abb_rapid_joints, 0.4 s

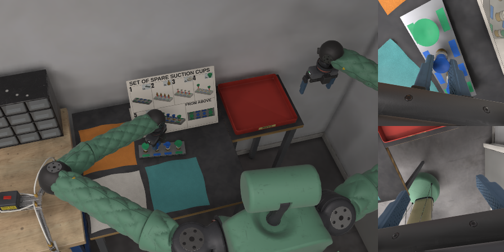R joints 132 74 -114 120 -73 99 -135, 599 -434 1269, 0 0 -100, 0 -100 0, 110. L joints 86 50 -103 112 81 -76 108, 704 222 913, 0 0 -100, 71 -71 0, 24. Torso joints 736. Base. Camera -329 409 2602, 54 -18 -82, -26 -96 4
T_ROB_R: MoveAbsJ [131.6,74.1,-113.7,119.9,-72.6,98.7,-135.2], vmax, fine, tool0;
T_ROB_R: g_MoveTo 110.0;
T_ROB_L: MoveAbsJ [86.1,50.3,-103.0,111.7,81.1,-76.1,107.9], vmax, fine, tool0;
T_ROB_L: g_MoveTo 24.5;
Set_torso [735.7];
Set_base [0.0,0.0,0.0];

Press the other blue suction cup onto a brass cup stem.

T_ROB_R: MoveAbsJ [131.5,73.9,-113.8,119.7,-72.6,98.6,-135.3], vmax, fine, tool0;
T_ROB_L: MoveAbsJ [85.2,50.1,-103.1,111.1,80.6,-75.5,107.8], vmax, fine, tool0;
T_ROB_L: g_MoveTo 0.0;
Set_base [0.2,0.1,0.0];
